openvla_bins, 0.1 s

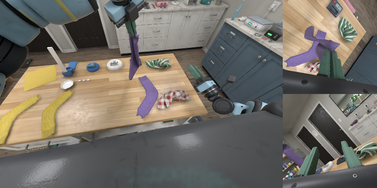R 253 -127 490, -44 -84 31, 72 -12 68, 50. L -34 -246 393, 15 20 97, 77 -64 1, 3. Base. Head -10 55. Camera 1380, 0 -57 -82

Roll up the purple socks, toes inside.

128 128 128 128 128 128 116 133 127 129 127 128 115 3 128 128 128 128 128
